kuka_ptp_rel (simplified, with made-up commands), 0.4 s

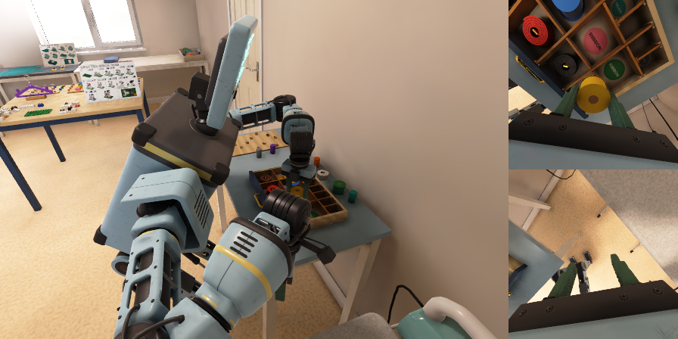R joints -47 102 99 133 105 -103 67, 359 -337 182, 0 0 -100, -18 -98 0, 63. L joints 129 28 -91 116 95 -89 149, 426 74 116, 1 0 -100, 88 -48 1, 53. Torso joints 328. Base. Camera 329 -705 720, -6 84 -54, 100 6 -2

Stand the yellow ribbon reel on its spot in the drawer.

R: PTP_REL {A1 0.22, A2 0.01, A3 0.18, A4 -0.03, A5 0.23, A6 -0.19, A7 0.03}
L: PTP_REL {A1 0.74, A2 17.09, A3 -0.35, A4 9.41, A5 0.17, A6 -0.78, A7 -3.74}
L: GRIP(48.8)
SET_torso({t1 -1.6})
